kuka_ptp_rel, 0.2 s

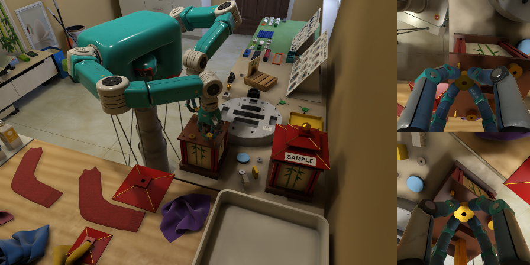R joints 90 37 -76 76 94 -88 -133, 531 -124 222, 0 0 -100, -98 -18 0, 19, tips 0 -17 123, 17 0 123, 0 16 122, -15 0 123. L joints 108 22 -90 90 -73 74 153, 397 -32 227, 1 0 -100, 38 92 0, 19, tips 0 16 122, 15 0 123, 0 -16 123, -17 0 122. Torso joints 447. Base. Camera 967 -697 872, -49 57 -66, 78 63 -2

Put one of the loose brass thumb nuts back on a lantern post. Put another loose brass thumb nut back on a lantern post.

R: PTP_REL {A1 0.81, A2 -1.90, A3 -0.52, A4 -4.60, A5 0.51, A6 0.22, A7 -13.79}
R: GRIP(4.6)
R: SET_thumb({thumb_x 0.0, thumb_y 2.0, thumb_z -1.0})
R: SET_index({index_x -3.0, index_y 0.0, index_z -2.0})
R: SET_middle({middle_x 0.0, middle_y -3.1, middle_z -2.0})
R: SET_ring({ring_x 4.1, ring_y -1.0, ring_z -3.1})
L: PTP_REL {A1 0.41, A2 -0.14, A3 0.12, A4 1.08, A5 0.09, A6 -0.16, A7 1.65}
L: GRIP(3.6)
SET_torso({t1 1.2})
